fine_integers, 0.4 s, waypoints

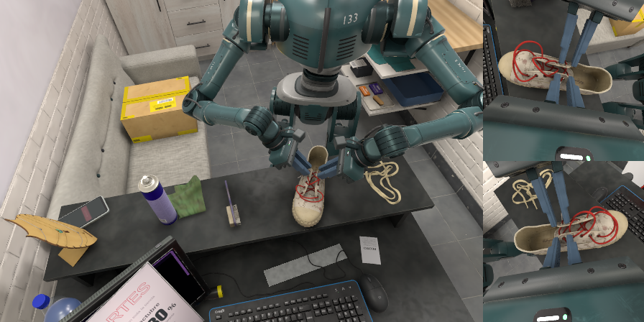R 425 -14 79, 8 64 -76, 99 -13 0, 14. L 432 35 81, -6 -64 -77, -100 9 1, 14. Base. Camera 951 -30 785, -59 -19 -79, -20 98 -9
42529,-1423,7909,-19404,-17073,-7160,1392,43236,3549,8102,17319,-18785,6118,1383,0,0,0

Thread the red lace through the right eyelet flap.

42543,-1327,7868,-19426,-16902,-7168,0,43079,3314,7902,17296,-18819,6223,0,-11,15,0
